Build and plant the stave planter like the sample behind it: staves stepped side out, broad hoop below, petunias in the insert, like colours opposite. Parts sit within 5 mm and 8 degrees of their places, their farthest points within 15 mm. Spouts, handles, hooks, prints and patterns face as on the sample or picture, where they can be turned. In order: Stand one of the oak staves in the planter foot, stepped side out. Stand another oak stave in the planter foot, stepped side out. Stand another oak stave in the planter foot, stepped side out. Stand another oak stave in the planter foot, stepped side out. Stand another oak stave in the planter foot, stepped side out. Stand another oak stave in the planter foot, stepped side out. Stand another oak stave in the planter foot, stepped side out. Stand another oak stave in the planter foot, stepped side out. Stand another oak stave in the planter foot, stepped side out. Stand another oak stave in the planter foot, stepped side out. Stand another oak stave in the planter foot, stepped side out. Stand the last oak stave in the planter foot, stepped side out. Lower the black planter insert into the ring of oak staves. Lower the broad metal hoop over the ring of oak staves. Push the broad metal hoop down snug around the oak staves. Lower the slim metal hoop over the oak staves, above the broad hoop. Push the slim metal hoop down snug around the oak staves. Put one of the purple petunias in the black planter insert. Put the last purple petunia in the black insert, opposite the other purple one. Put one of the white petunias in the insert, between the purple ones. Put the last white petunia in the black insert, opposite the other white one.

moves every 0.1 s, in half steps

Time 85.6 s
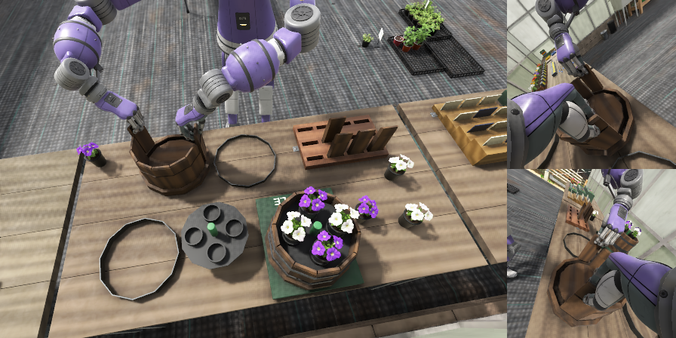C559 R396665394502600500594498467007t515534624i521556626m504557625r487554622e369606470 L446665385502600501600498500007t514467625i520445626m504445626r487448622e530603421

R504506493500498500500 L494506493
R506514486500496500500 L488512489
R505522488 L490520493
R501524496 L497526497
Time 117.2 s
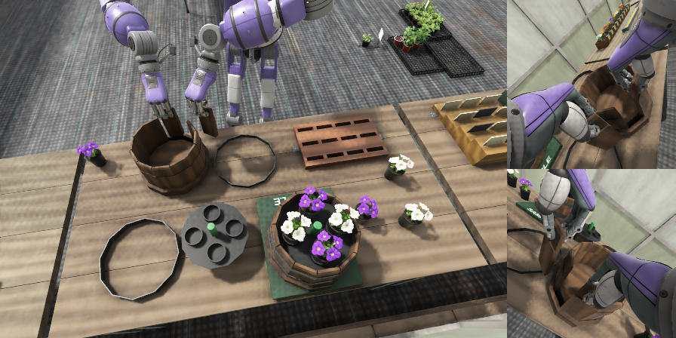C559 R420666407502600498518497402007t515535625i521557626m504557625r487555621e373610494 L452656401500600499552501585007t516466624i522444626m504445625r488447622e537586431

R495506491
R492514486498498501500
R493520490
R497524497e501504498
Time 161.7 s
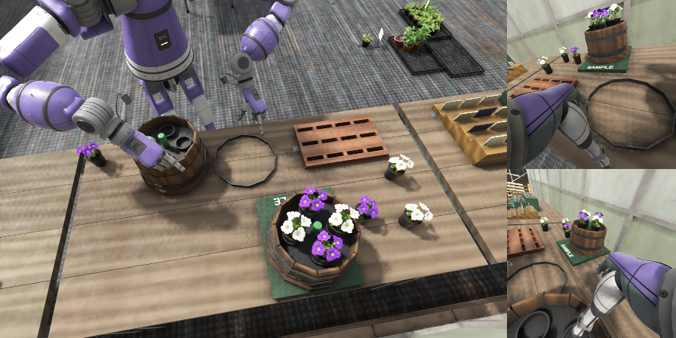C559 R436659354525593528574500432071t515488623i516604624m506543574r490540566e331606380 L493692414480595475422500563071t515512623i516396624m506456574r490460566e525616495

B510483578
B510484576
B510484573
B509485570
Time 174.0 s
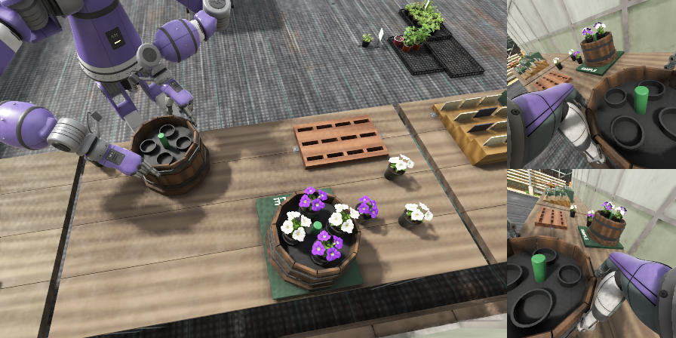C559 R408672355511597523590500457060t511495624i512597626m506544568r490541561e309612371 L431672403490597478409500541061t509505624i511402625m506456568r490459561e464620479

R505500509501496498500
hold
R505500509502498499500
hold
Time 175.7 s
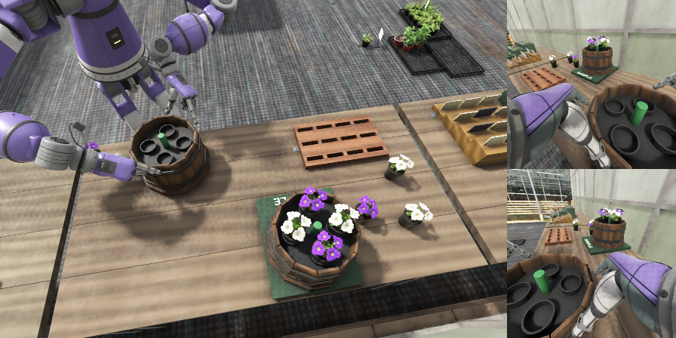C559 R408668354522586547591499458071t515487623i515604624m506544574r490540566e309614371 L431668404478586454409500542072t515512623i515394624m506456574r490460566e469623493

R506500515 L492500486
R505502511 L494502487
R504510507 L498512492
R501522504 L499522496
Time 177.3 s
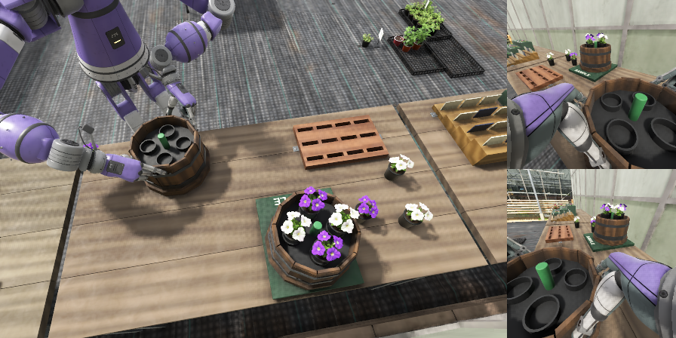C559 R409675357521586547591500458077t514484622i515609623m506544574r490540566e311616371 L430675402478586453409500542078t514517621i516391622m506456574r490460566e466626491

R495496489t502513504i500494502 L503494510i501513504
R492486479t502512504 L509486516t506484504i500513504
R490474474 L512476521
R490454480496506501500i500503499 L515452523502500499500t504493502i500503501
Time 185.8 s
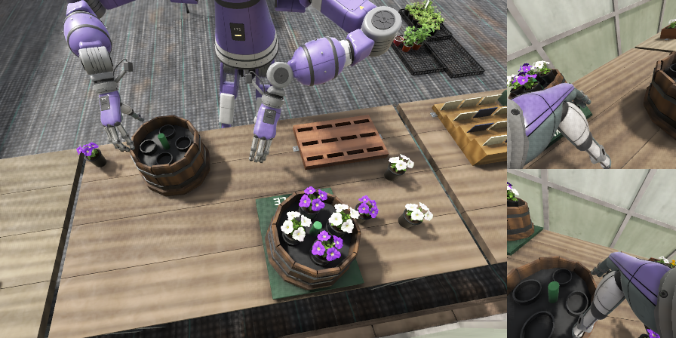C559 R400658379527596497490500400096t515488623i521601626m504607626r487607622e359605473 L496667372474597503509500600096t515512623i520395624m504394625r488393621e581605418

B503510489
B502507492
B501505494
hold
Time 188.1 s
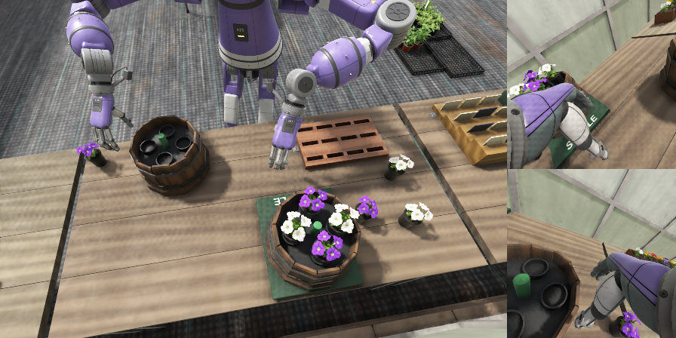C559 R387662379509600497472500404081t515499625i521595626m504594625r487597622e363606474 L515668363490599503524500597082t515502625i521406626m504403625r488404622e591601421

R433514490509522524500t500503501i500498500m500499500 L594512464494522479500t500501500m500501500
R429514492509522524500t500501500 L594510464492522479500t500498500i500503500m500501500
R431516491511524524500 L592510465492524481500t500500499i500501500m500501500
R431516491511524524500 L593508462492524481500t500499500
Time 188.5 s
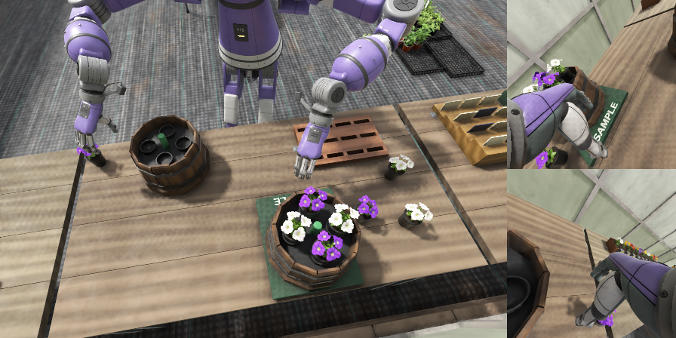C559 R371665377492600505455501411078t515501625i521594626m504594625r488594622e364607469 L536670355504600498541500591078t515500625i521408626m504406625r488406621e596599427

R435520492513522523500 L595506460490522480500t500498500i500501500m500502500
R438524493512522521500e514506463 L592506459488522481500t500499500i500499500m500501500
R443530496512522521500 L590506453488522481500e503494503
R452530499514520519500 L585506448488520481500m500499500e496494493
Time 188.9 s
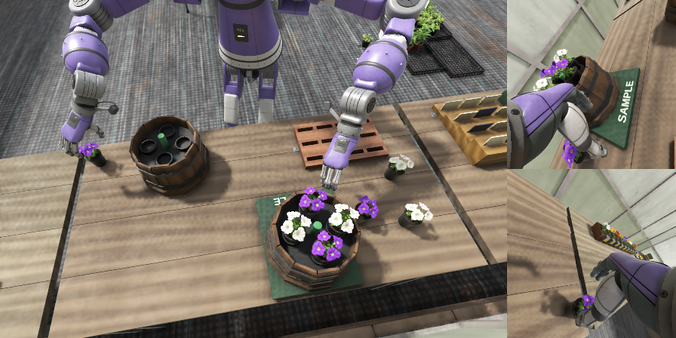C559 R356671376478596517441501420078t515500624i521593626m504594625r488594622e368609461 L557672345517598489555500583077t515499625i521407626m504407625r488406621e598598430

R465524500510516514500 L576508438486518481500
R479518500507510510500 L565514437487516483500
R492508500 L544510452490512486500
L528508469493508490500
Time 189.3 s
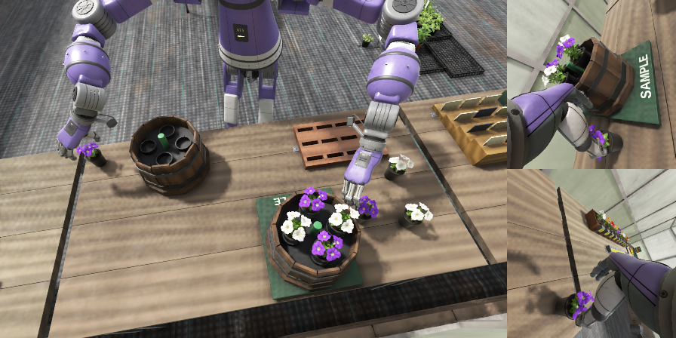C559 R351674377472593525434500425078t515500624i521593626m504594625r488594622e370611457 L571673332527594478565500576078t515499625i521407626m504407625r488406621e594599425

L513504486
L505500494498502499500
hold
hold
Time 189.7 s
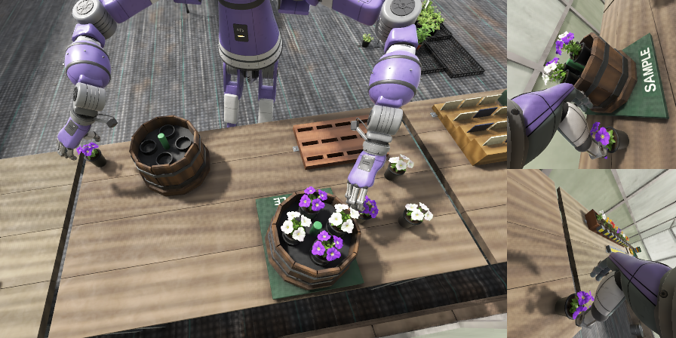C559 R351674377472593525434500425078t515500624i521593626m504594625r488594622e370611457 L573674330528593475566500575078t515499625i521407626m504407625r488406621e594600424

hold
R497516503500502500500 L504514499
R493532506 L512530497
R490544509 L514544492
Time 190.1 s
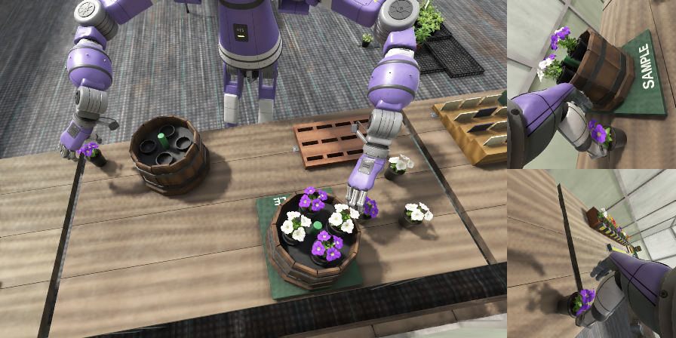C559 R350679378472593525434500425078t515500624i521593626m504594625r488594622e371613457 L575678329528593475566500575078t515499625i521407626m504406625r488406621e593601424

R485548513 L515548487
R483552513 L517552487
R485550513 L517552487
R487546512 L515548487
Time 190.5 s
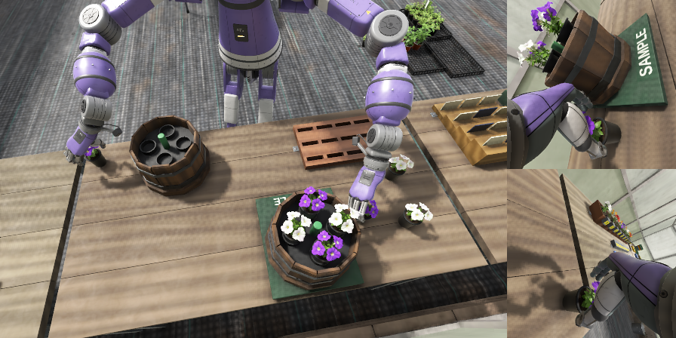C559 R347690381472593525433500425078t515500624i521593626m504594625r488594622e372617458 L578689326528593475566500575078t515499625i521407626m504406625r488406621e588608420

R487544512t500504500i500499500m500497500r500497500 L513544488t500498500i500502500m500503500r500503500
R490534509t500506500i500497500m500495500r500495500 L510536491t500496500i500504500m500505500r500505500
R493524506m500495500r500495500 L508526493t500496500m500505500r500505500
R497510503t500505500i500497500m500495500r500495500 Lt500496500i500504500m500505500r500505500
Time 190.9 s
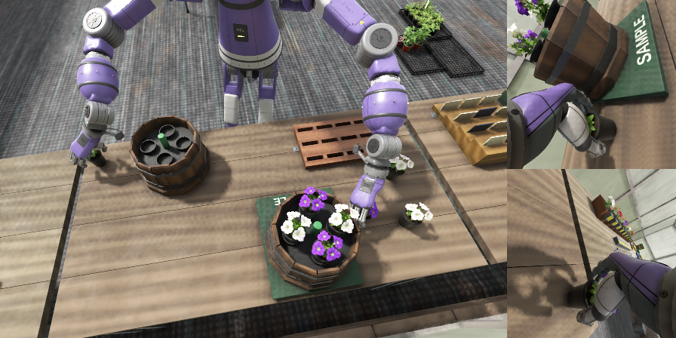C559 R344696382472593525433500425069t515506624i521591626m504589625r488589622e373620458 L580696324528593475566500575070t515496625i521411626m504411625r488411621e584616418

Rt500505500i500497500m500495500r500495500 Lt500496500i500504500m500505500r500505500
Rt500505500m500495500r500495500 Lt500496500i500504500m500505500r500505500
Rt500505500i500497500m500495500r500495500 L500500500t500496500i500504500m500505500r500505500
Rt500505500i501497500m500495500r500495500 Lt500496500i500504500m500505500r500505500
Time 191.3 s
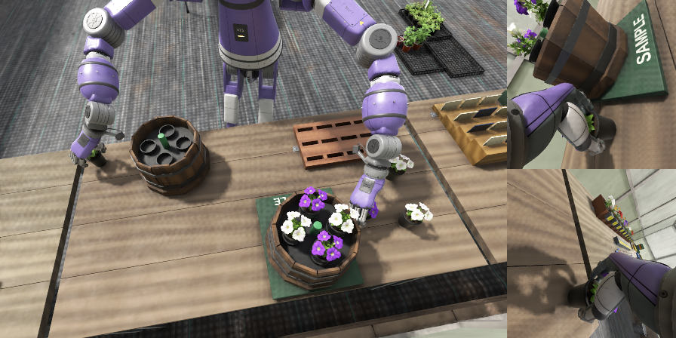C559 R345697382472593525433500425058t515512624i521587626m504582625r488583622e373620458 L580696324528593475566500575060t515491625i521416626m504418625r488417621e583616418

Ri501497500m500495500r500495500 Lt500496500i500504500m500505500r500505500
Rt500504500i500497500m500495500r500495500 Lt500496500i500505500m500505500r500505500
Rt500504500i500496500m500495500r500495500 Lt500496500i500505500m500505500r500505500
Rt500499500m500499500r500495500 Lt500496500i500505500m500505500r500505500
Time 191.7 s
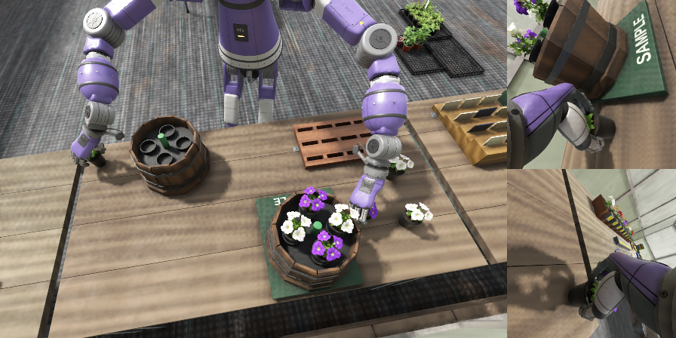C559 R345697382472593525433500425051t516515624i521583626m504578626r488577622e373620458 L580696324528593475566500575051t515488625i521421626m504423625r488423621e583616418

Ri500496500r500495500 Lt500501500i500505500m499500500r500505500
Ri500496500r500495500 Li500506500m500499500r500505500
Ri500495500r500495500 Li500506500r500505500
Ri500495500r500495500 Lt500496500i500501500m500501500r500502500
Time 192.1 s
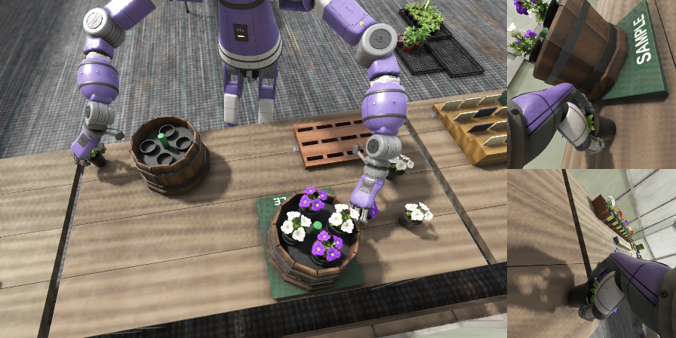C559 R345697382472593525433500425050t516513624i521578626m504578626r488571622e373620458 L580696324528593475566500575051t515490625i521427626m504422626r488429622e583616418

Ri500494500r500499500 Lt500490499i500501499m500503499
Ri500494500 Lt500489499i500501499
R500498500i500493500r500501500 L500498500i500504499m500503499r500501500
R500484500t500505500i500498499m500498499r500499500 L500484500i499506500
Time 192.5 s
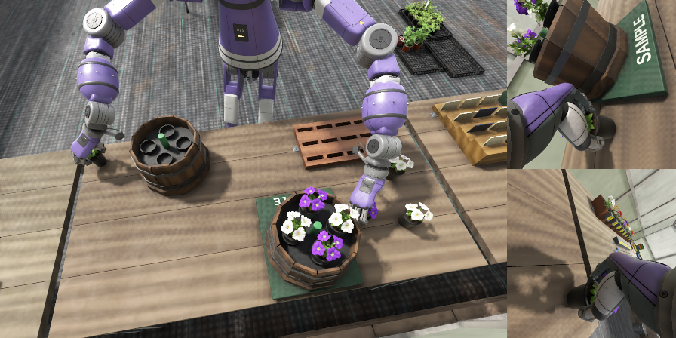C559 R345696382472593525433500425049t515511624i521573626m504578626r488571622e373620458 L580696324528593475566500575048t515487624i521425625m504423625r488428622e584616418

R500468500t500510499i500497499m500497499e489480505 L500468500m500504500
R500462500t500511499e489476505 L500462500r500502499e513466500
R498468501i500496499r500498500 L500468500i500505499e509472502
R500480500m500496499 L500478500
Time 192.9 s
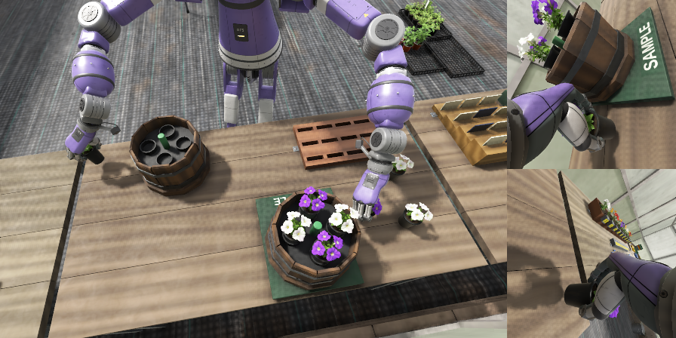C559 R344689382472593525434500425047t515514624i521574625m504578625r488569622e371616459 L580688324528593475566500575047t515487624i521426626m504424626r488429621e586610419

R500494500i499495499 L501496502502500499500
Rt500508500m500496500 L500500500
hold
R502498499500498500500 L496498501
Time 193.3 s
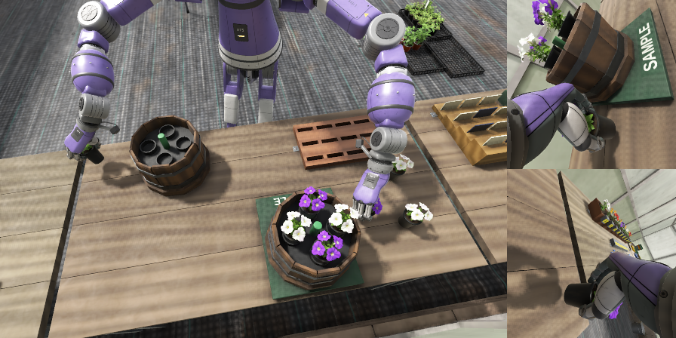C559 R344689382472593525434500425046t515514625i521573625m504577626r488568622e370616459 L580688324528593475566500575047t515488624i521426626m504424626r488429621e586610419

R513490496501492502500 L483492513500504500500
R525478493503482503500 L465484529500508500500
R536466489503472503500 L443478546500510500500
R544458487503466503500 L426476559500512500500
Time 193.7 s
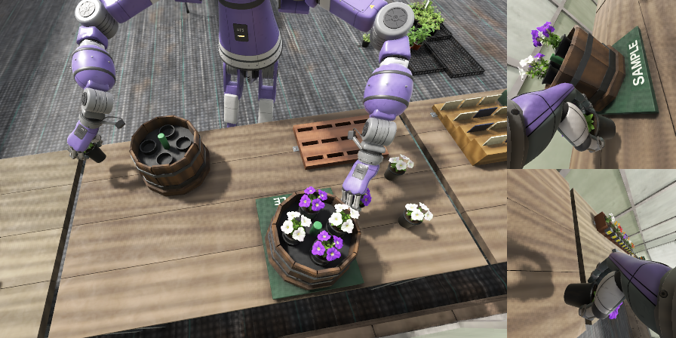C559 R351683380466592521446500416046t515514625i521573625m504577626r488568622e369614461 L570685332527593473571500571047t515488624i521426626m504424626r488429621e591605422

R547454484502462506500 L415474564501514502500
R548456486502462506500 L415474564501514502500
R548458486504462505500 L414474563500512500500
R545458489504462505500 L413474561500512500500
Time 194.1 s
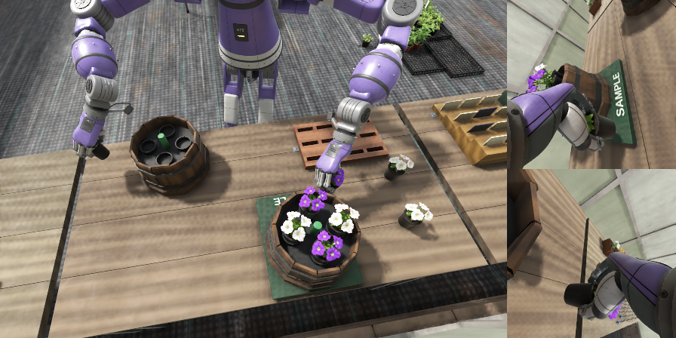C559 R361673377457590512473500404046t515514625i521573625m504577626r488568622e367610464 L552679346524592470577500564047t515488624i521426626m504424626r488429621e596600428

R543462490502464506500 L415476558502512501500e506494507
R543462490499464504500 L412476557502510501500e499496498
R545464491501462504500 L414476556500510500500e496500495
R543462492500462506500 L412476557500510500500e493500490
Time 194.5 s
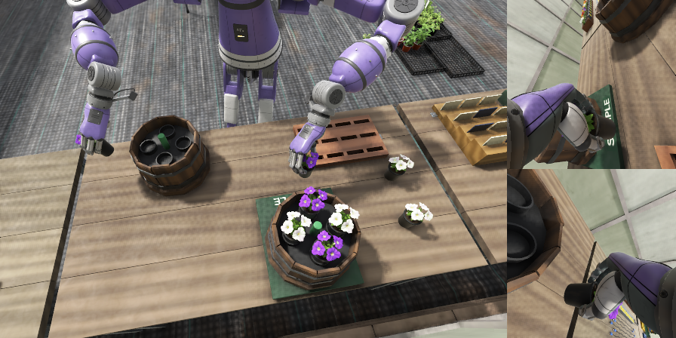C559 R370665374452588499501500400046t515514625i521573625m504577626r488568622e365607467 L533674358522593469582500557047t515488624i521426626m504424626r488429621e597600429

R543468492500464506500 L412480557500510500500
R545466489499462504500 L410478555500510500500
R543468492499464504500e495482506 L412478555502510501500
R544468493499464504500e495480506 L410478555502510501500
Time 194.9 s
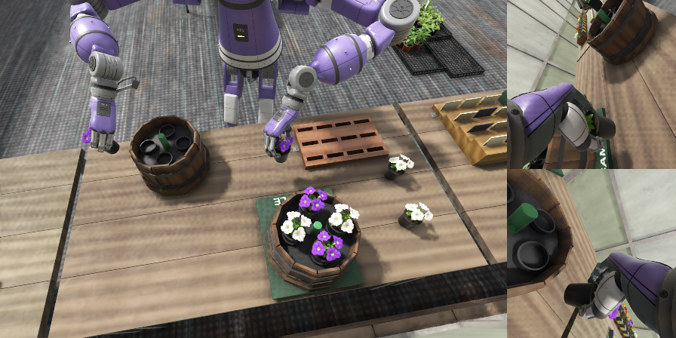C559 R380658372450585485529500404046t515514625i521573625m504577626r488568622e364604468 L513669371519593468586500551047t515488624i521426626m504424626r488429621e593601424

R546470493497462505500 L412478555500510500500
R546474493497462505500 L412478555500510500500
R546476495497464505500 L412478555500510500500e446504449
R548476494497462505500 L408476556500510500500e436502444
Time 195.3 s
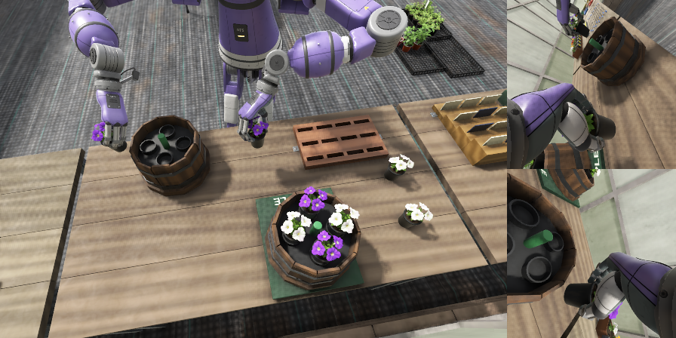C559 R390652370453583469555500416046t515514625i521573625m504577626r488568622e364601469 L494664383517593466590500544047t515488624i521426626m504424626r488429621e583603414

R546480495497462503500 L412476555500510500500e428504446
R548484494497462503500 L412476557500510500500e420506448
R548486494495462504500 L414474556500510500500e415504452
R549488496495462504500 L415474558501512502500e409502458
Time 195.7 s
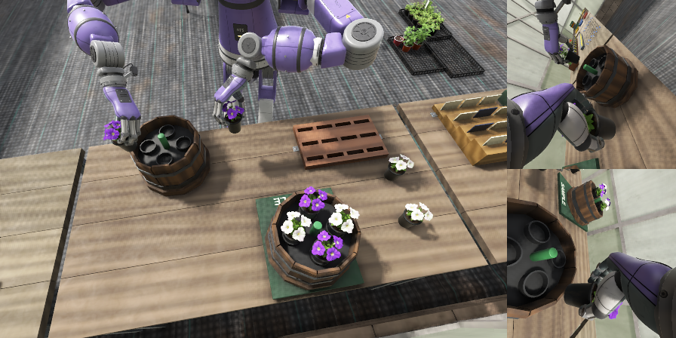C559 R401648368462580454577500436046t515514625i521573625m504577626r488568622e364599468 L475659395514593465593500537047t515488624i521426626m504424626r488429621e566604403

R549494496495462504500 L413474561500512500500e401500462
R549498496495464504500 L418474561500512500500e397496468
R549502498495462504500 L420474561500510500500e395494476
R550508500494462502500 L425476557500510500500e400496485
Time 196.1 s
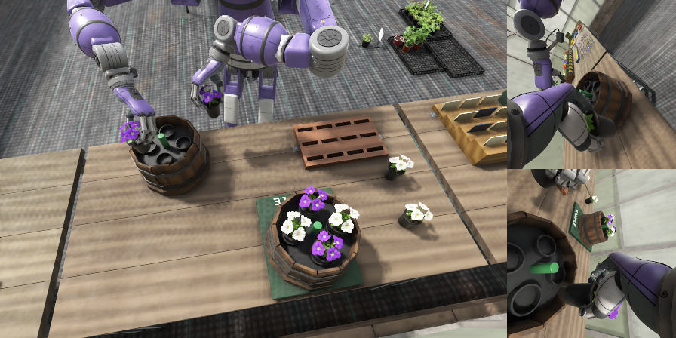C559 R412648367474577442591500460046t516514625i521573625m504577626r488568622e364599466 L457653408511593464595500530047t515488624i521426626m504424626r488429621e543604396

R549512498494462502500 L442478544501508502500e423492493
R546526501496464501500 L465488529502506501500e453496497
R534534501496474501500 L485494513e477500500
R521542500496484501500 L495496504
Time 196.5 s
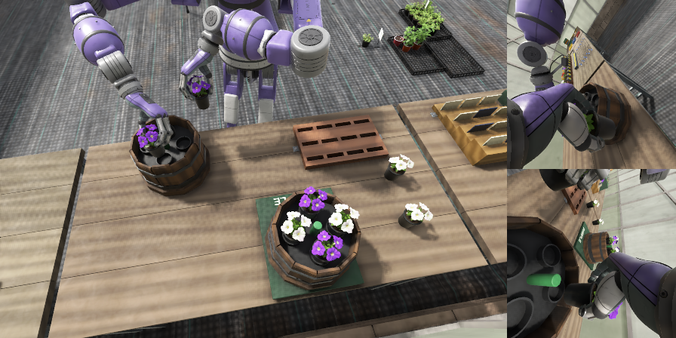C559 R421654366488575435598500481046t516514625i521573625m504577626r488568622e366601462 L450651414510593464596500526047t515488624i521426626m504424626r488429621e532602395

R509546502 Lt498492499m500503499r500500501
R502538501 L500500500
R500522500
Lt500491499i500504499r500503499
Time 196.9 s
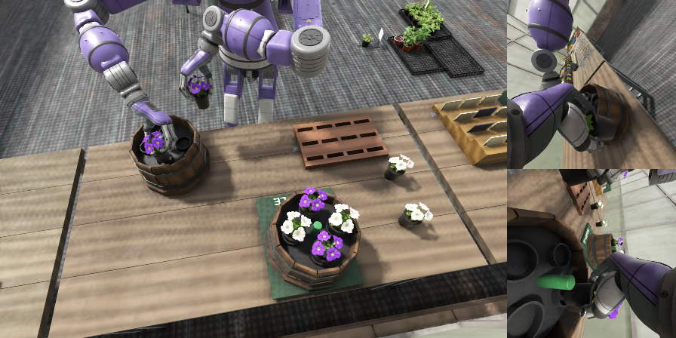C559 R422661366489575435598500483046t516514625i521573625m504577626r488568622e367604461 L450651414509593464596500526048t514488624i521426626m504424625r487428622e532603395

hold
hold
hold
R500508500 Lt501491500r501501500
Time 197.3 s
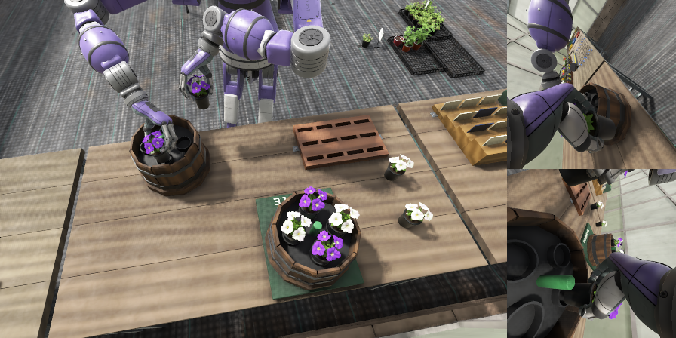C559 R422661366489575435598500483046t516514625i521573625m504577626r488568622e367604461 L450651414509593464596500526047t514488624i521426625m504424625r487430621e532603395

R500516500500498500500
R500520500
R499520498
R499522498
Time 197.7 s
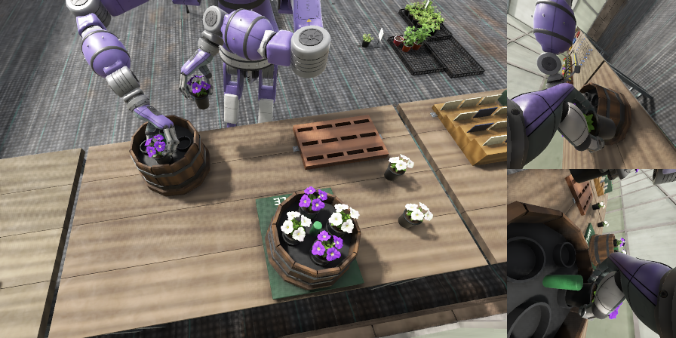C559 R422665366489575435599500483046t516514625i521573625m504577626r488568622e367606460 L450651414509593464596500526047t515488625i521426625m504424625r488429622e532603395

R502520499
R502512499
Rt499508499i500497500m500497499r500501500 L500500500499500498500
hold
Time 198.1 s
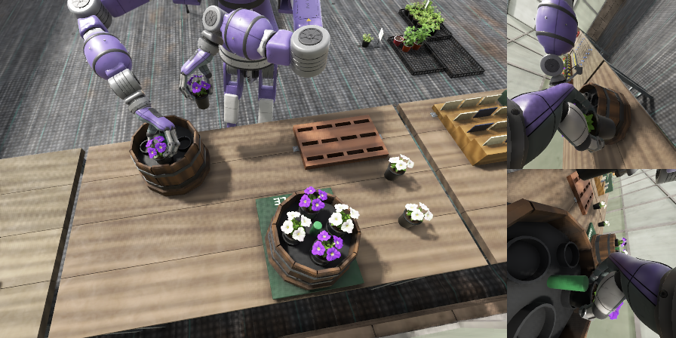C559 R422667366489575434599500483046t515513625i521573625m504576625r488568622e368607460 L450651414510593464596500526047t515488625i521426625m504424625r488429622e532602395

hold
Rt501507499m500498499
R499502498t501502500i500499500m500499500
Rt501500500i500501500m500501500
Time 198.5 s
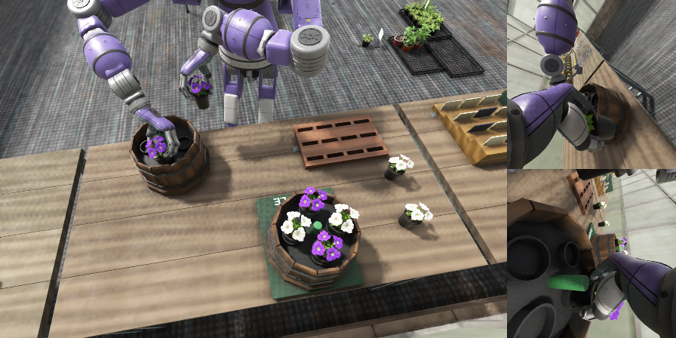C559 R422667366489575434599500483047t514513624i521573625m504577625r488569622e368607460 L450651414510593464596500526047t515488625i521426625m504424625r488429622e531602395

Rt500499500i500502500m500502500r500501500
Rt500498500i500502500m500502500r500502500
Rt500498500i500503500m500503500r500503500
Rt500495500i500507500m500506500r500507500
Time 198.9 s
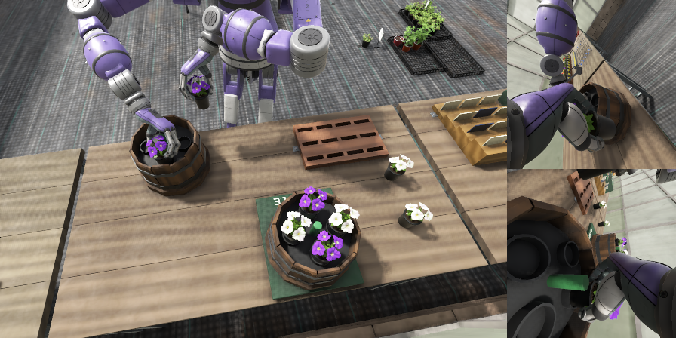C559 R422667366489575434599500483053t515510624i521576625m504580625r488572622e368607460 L450651414510593464596500526047t515488625i521426625m504424625r488429622e531602395

R501498502t500491500i500513500m500511500r500517500
Rt500490500i500515500m500512500r500520500
R501496504t500494500i500510500
R501490510
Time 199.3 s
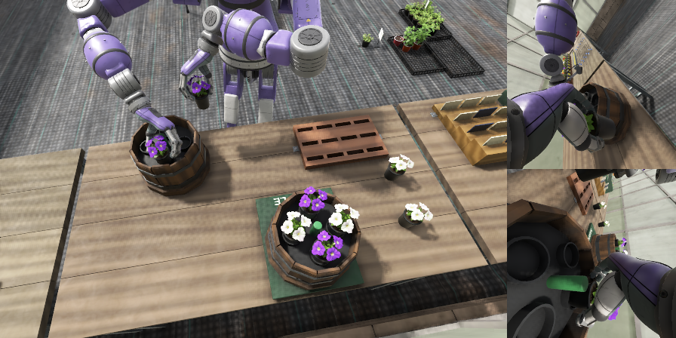C559 R422666367489575434599500483076t514501624i521592626m504592625r487592622e368607460 L450651414510593464596500526047t515488625i521426625m504424625r488429622e531602395

R503480516
R504466528 Lt501491499
R507456540e484474532
R507452544
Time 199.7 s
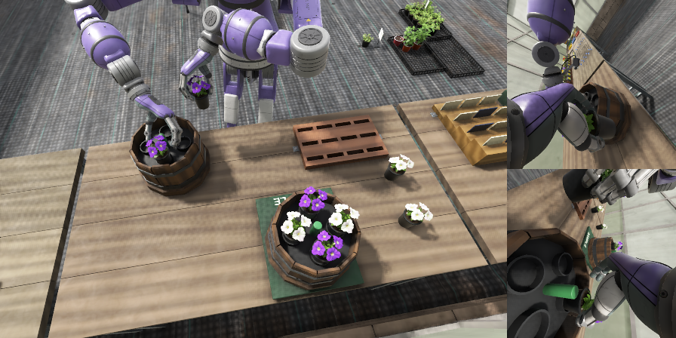C559 R423658373489575434599500483077t514501624i521592626m504592625r487593622e365603465 L450651414510593464596500526047t516488624i521426625m504424625r488429622e531602395

R506452542 L498500499
R503452541 L480498489
R495446535 L460494478
R468442513 L436490467498500501500
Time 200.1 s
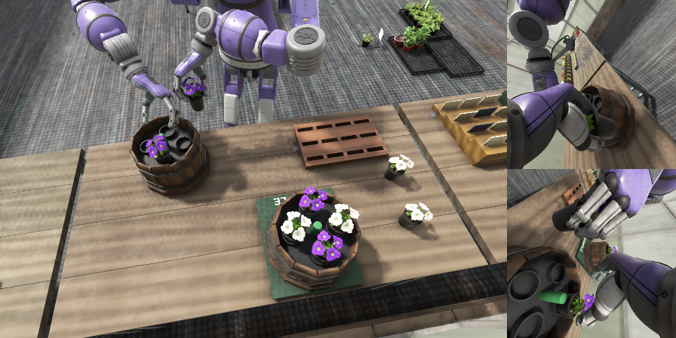C559 R423647381489575434599500483077t514501624i521592626m504592625r487593622e362599474 L444650410510593464596500526047t516488624i521426625m504424625r488429622e529602395

R444442487 L419486457
R430448466 L411484451
R424458453 L411486451
R424464447 L418504453e441496511
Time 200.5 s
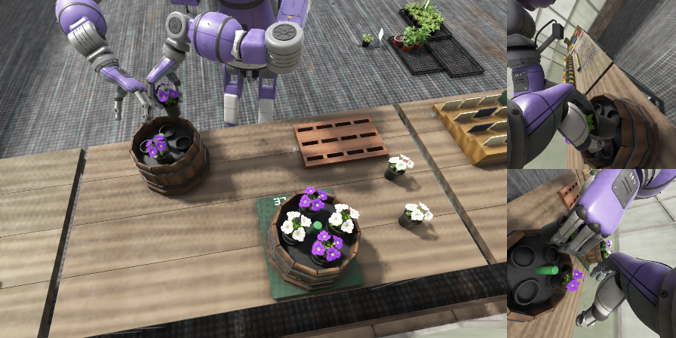C559 R407636374489575435599500484077t514501624i521592626m504592625r487593622e361596476 L425647400511593464596499527047t516488624i521426625m504424625r488429622e515600396

R432470453 L431524462
R448474465 L455540475
R467482480 L483548490
R485492492 L497544497
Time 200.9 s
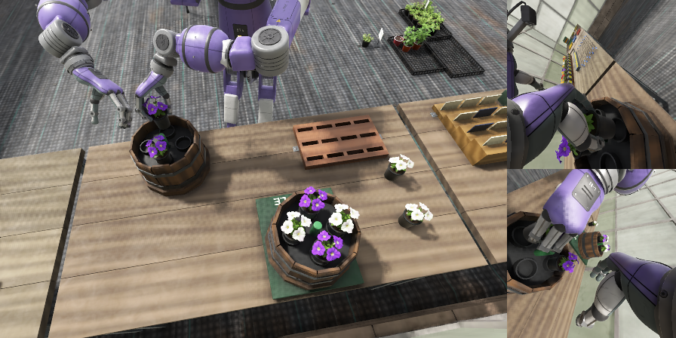C559 R397632367489575434599500484077t514501624i521592626m504592625r487593622e362596472 L417656396510593464596500527047t516488624i521426625m504424625r488429622e508604399

R497498497 L500536500
L500520500
hold
hold
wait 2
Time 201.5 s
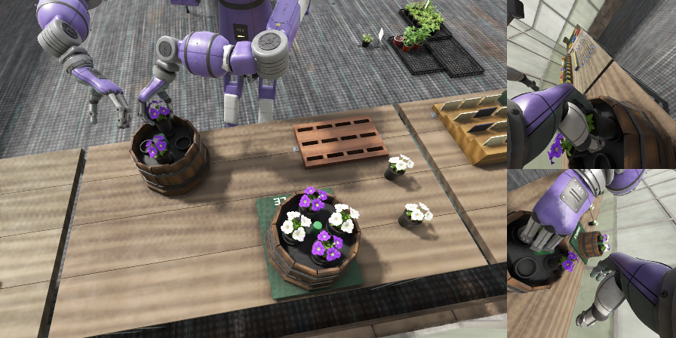C559 R397632367489575434599500483077t514501624i521592626m504592625r487593622e362596471 L417660396510593463596500526047t516488624i521426625m504424625r488429622e508607399

L500508500
L500516500
L500520500
L500522500
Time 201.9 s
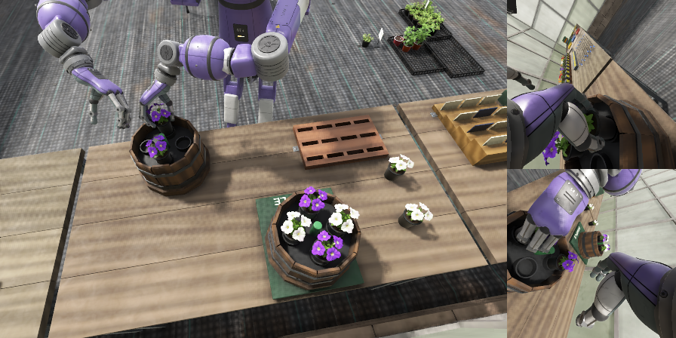C559 R397632367489575434599500483077t514501624i521592626m504592625r487593622e362596471 L417663396510593464596500526047t516488624i521426625m504424625r488429622e508609400

L502522499
L502520499t499492499r500502499
L500512500
L500504500
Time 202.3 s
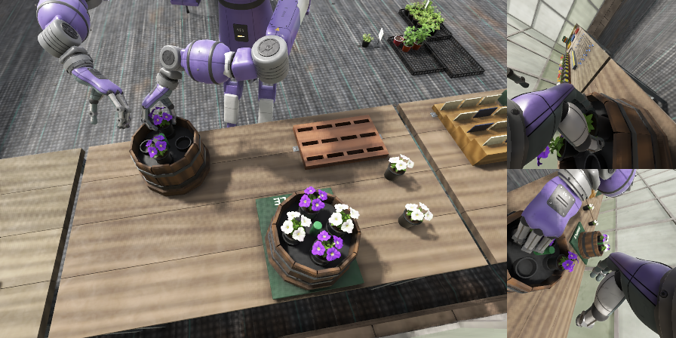C559 R397632367489575434599500483077t514501624i521592626m504592625r487593622e362596471 L417667396510593464596500526048t515488624i521426625m504425625r488430621e508611400

hold
hold
R501502496502506499500e501490498 Lt500496500i500502500m500501500r500501500
R502502491504514499500 L500498500t501500500i500501500m500501500r500501500
R502502485506522498500 Lt500501500i500499500m500499500r500499500
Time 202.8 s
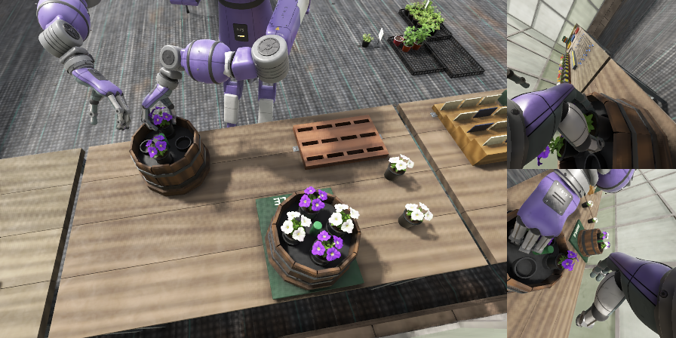C559 R397632366486576436598500478077t514501624i521592626m504592625r487593622e363594471 L417666396510593463596500526049t515489624i521426625m504424625r488430621e508611400

R501508481508528498500 Lt500501500i500498500m500498500r500498500
R502504479508530498500 Lt500502500i500497500m500497500r500497500
R502504479510530497500 Lt500503500i500497500m500497500r500497500
R502502479509532495500 Lt500507500i500489500m500490500r500487500
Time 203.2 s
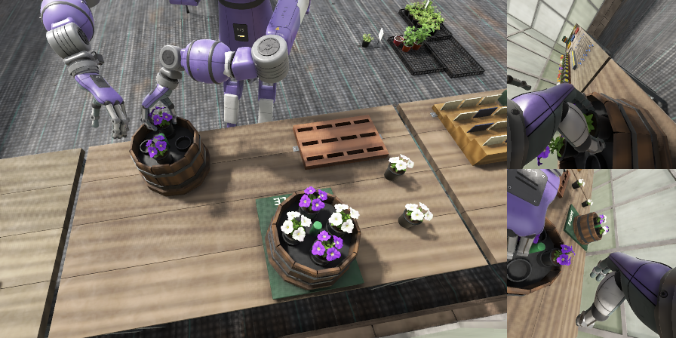C559 R397633362475580446591500458077t514501624i521592626m504592625r487593622e364592466 L417666396510593464596500526054t515491624i521423625m504421625r488427621e508611400

R502506479507532496500 Lt500511500i500485500m500486500r500483501
R502504479507530496500 L500498500t500507500r500484500
R501506481507528494500 L500496500t500503500
R500504485505522494500 L499488504t500499500
